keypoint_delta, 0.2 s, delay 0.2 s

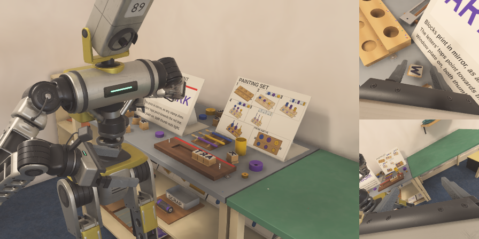R -135 438 797, 77 38 51, 48 18 -86, 110. L -226 700 1890, 6 72 69, 99 1 -10, 60. Base. Camera 1579, 0 37 93, 100 0 0

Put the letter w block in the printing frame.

R500500500501500499501500499 L497511502501499499501500501 B500500500
